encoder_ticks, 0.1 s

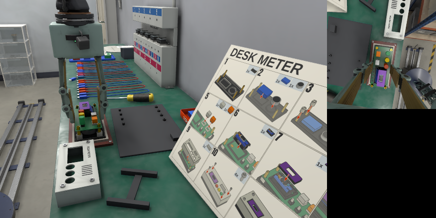R joints -20 40 112 0 28 60, 699 249 61, 0 0 -100, -64 -77 0, 67. Torso joints 146. Base. Camera 1214 -178 346, -48 79 -40, 85 52 1
1816,2503,3320,2050,2369,2727,67,146,0,0,2048

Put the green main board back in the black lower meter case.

1816,2510,3323,2050,2359,2728,63,146,0,0,2048
